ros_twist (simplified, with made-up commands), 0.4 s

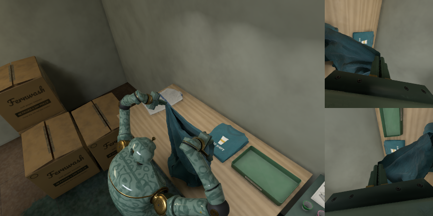R 439 -215 562, 78 14 -61, -62 -1 -79, 2. L 441 212 559, 77 -14 -62, 62 0 78, 3. Base. Camera -41 -675 1428, 34 66 -67, 81 -56 -14

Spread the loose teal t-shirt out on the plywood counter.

right_twist: {linear: {x: -0.011, y: -0.001, z: 0.159}, angular: {x: 0.00, y: -0.31, z: 0.01}}
right_gripper: {position: 0.000}
left_twist: {linear: {x: -0.011, y: 0.001, z: 0.157}, angular: {x: 0.01, y: -0.33, z: -0.01}}
left_gripper: {position: 0.000}
cmd_vel: {linear: {x: 0.000, y: 0.000}, angular: {z: 0.000}}
